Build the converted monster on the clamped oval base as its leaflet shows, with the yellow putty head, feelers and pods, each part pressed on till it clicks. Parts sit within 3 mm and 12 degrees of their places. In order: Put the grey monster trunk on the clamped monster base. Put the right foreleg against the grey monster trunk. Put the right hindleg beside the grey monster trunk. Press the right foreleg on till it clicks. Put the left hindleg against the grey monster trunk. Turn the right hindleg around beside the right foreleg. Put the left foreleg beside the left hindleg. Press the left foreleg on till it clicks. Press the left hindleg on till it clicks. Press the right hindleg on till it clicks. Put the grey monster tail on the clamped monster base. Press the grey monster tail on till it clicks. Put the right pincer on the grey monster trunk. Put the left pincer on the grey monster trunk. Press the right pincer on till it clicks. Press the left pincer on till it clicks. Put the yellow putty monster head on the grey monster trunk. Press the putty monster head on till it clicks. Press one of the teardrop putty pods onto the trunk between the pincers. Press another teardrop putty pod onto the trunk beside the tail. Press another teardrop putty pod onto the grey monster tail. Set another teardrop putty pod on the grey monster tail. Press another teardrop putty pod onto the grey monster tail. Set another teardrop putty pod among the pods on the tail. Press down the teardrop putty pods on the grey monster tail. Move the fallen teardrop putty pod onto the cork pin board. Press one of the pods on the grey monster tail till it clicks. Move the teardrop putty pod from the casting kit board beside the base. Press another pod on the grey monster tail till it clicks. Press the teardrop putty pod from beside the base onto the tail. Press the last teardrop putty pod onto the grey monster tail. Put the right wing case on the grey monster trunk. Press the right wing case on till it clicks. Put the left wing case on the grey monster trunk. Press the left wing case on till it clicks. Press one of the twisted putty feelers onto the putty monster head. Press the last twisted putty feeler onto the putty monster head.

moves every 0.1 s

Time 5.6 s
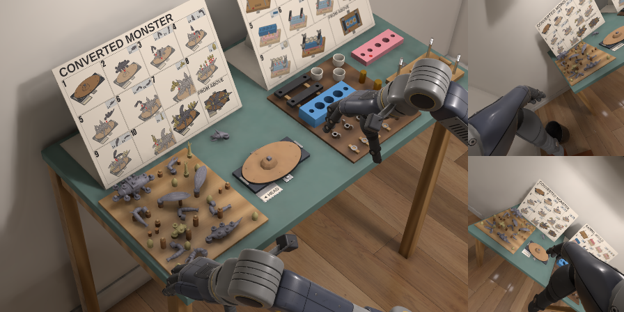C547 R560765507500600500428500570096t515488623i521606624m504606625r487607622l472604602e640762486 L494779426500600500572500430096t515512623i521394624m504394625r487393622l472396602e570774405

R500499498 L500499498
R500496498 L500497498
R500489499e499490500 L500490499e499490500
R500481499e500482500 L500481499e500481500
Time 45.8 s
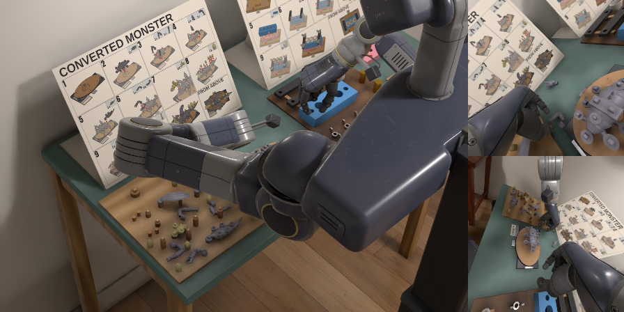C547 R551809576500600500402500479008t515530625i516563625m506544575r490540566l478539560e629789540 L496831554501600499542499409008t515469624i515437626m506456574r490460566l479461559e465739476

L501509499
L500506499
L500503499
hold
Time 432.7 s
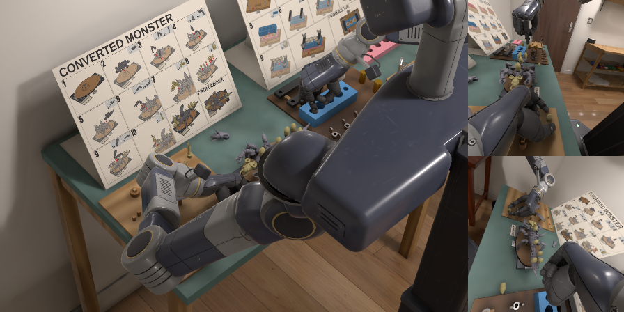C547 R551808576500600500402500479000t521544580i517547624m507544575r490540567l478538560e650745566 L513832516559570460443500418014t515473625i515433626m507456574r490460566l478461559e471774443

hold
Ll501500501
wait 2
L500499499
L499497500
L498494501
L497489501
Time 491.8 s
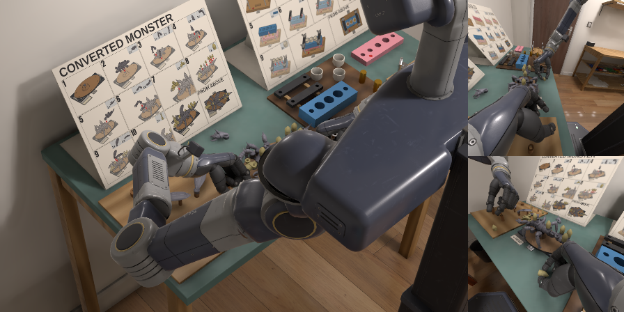C547 R557834555478585452409500541003t516534623i516559625m506544574r490540565l479539559e642733574 L509818518559570460443500418014t515473625i515433626m507456574r490460566l479461560e467768443

R500501499500501500500m500500501
R500501499t499497501i499505501
Rt499497500i499502500
hold
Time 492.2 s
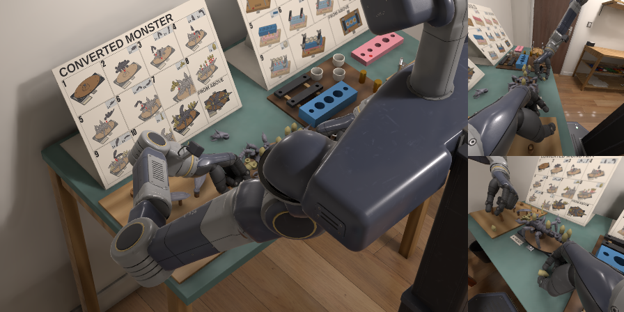C547 R556834555478585452409500542006t516532624i515562625m506544575r490540566l478539560e643734574 L509818518559570460443500418014t515473625i515433626m507456574r490460566l479461560e467768443

Rt499496501
Rt499502501i500496500
Rt499503500
Rt499505500i500495500
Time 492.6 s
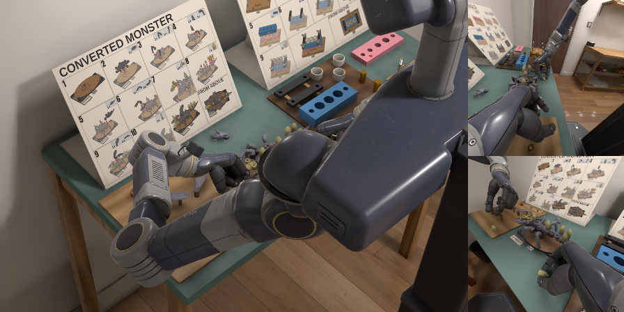C547 R556834555478585452409500542004t516533625i516560626m506544575r490540566l478539560e643733574 L509818518559570460443500418014t515473625i515433626m507456574r490460566l479461560e467768443

Rt499505500i501495500
Rt499502499i500498499m500500499r500500499l500500499
Rt499502499m500500498r500500498l501500498
R500501498501500500500
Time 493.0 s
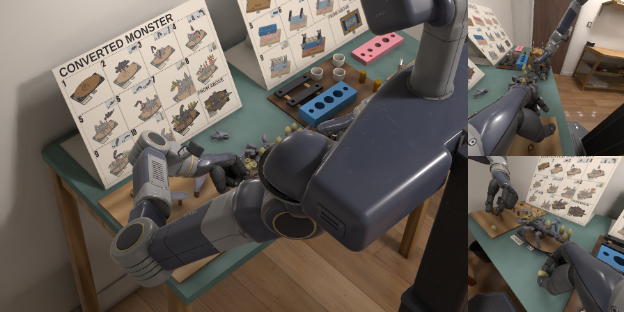C547 R556834555478585452409500542003t516533625i516559625m506544574r490540565l479539559e643733574 L509818518559570460443500418014t515473625i515433626m507456574r490460566l479461560e467768443

R500499498m500500498r500500498
R500498498503500499500
R499496497510500496500
R499495496517500493500
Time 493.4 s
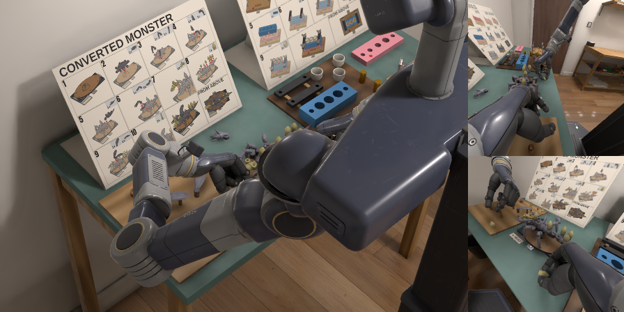C547 R556833555482590461409500542003t515533624i516559625m506544572r490540564l479539558e644733573 L509818518559570460443500418014t515473625i515433626m507456574r490460566l479461560e467768443

R498496494523500490500e506510495
R498497493527500487500e500519497
R496497493531500486500e490532499
R497499494533500484500t501502500m500499499l500501499e476540503
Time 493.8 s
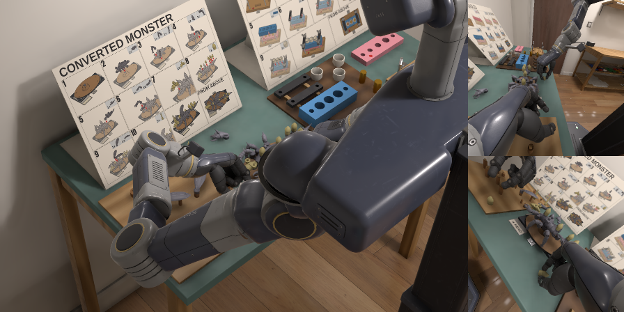C547 R556832554500600502409500541003t515533624i516559625m506544572r490540564l479539558e645742571 L509818518559570460443500418014t515473625i515433626m507456574r490460566l479461560e467768443

R497500494533500485500e462544505
R498502494532500485500
R498503494531500486500
R499503493529500487500
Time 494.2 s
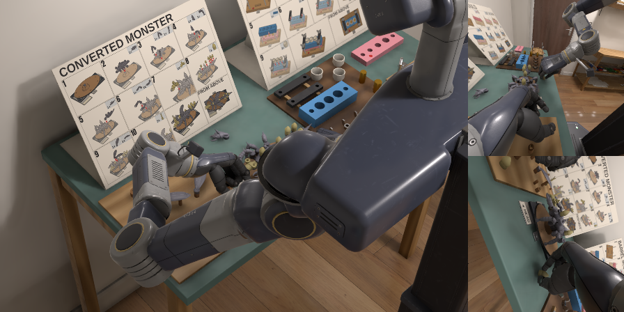C547 R555832554520587546409499542003t516533625i516559625m506543571r490540564l479540557e627761571 L509818518559570460443500418014t515473625i515433626m507456574r490460566l479461560e467768443

R499504494525500488500
R499505495520500490500
R500504497516500492500
R501503498512500494500
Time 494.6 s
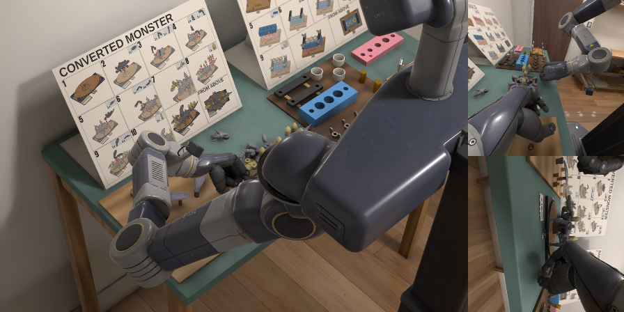C547 R555833553531567568409500542003t516533625i516559625m506543571r490540564l479540557e613774565 L509818518559570460443500418014t515473625i515433626m507456574r490460566l479461560e467768443

R501502498507500496500
R500502499504500498500
hold
hold
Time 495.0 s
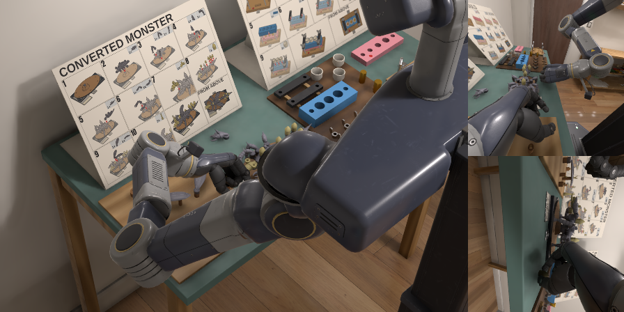C547 R555834553533562571409500542003t516533625i516559625m506543571r490540564l479540557e610776563 L509818518559570460443500418014t515473625i515433626m507456574r490460566l479461560e467768443

hold
hold
hold
R501500500
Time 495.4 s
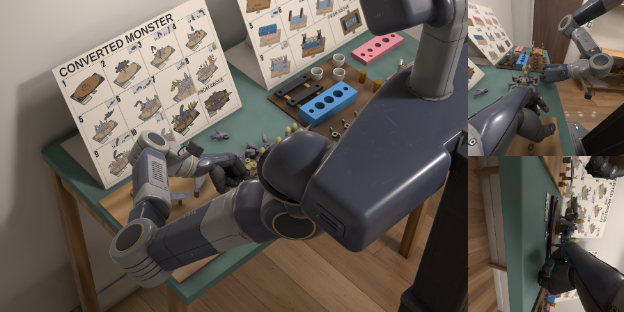C547 R555834553533563571409500542003t515533625i516559625m506543571r490540564l479540557e610776563 L509818518559570460443500418014t515473625i515433626m507456574r490460566l479461560e467768443

hold
hold
Ri500499500
Rt500501500
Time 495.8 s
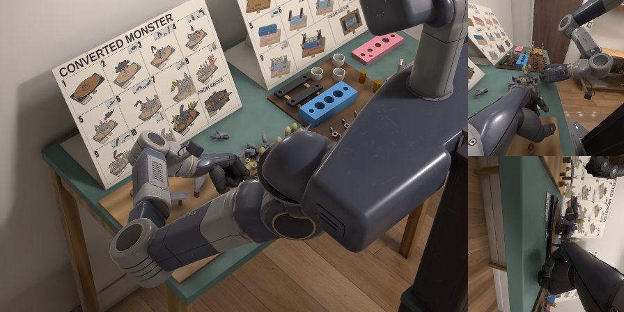C547 R555834553533563571409500542003t516533625i516559625m506543571r490540564l479540557e610776563 L509818518559570460443500418014t515473625i515433626m507456574r490460566l479461560e467768443

Rt500499500i500501500
Rt500497500i500502500
Rt500496500i499504500
Rt500495500i499505500
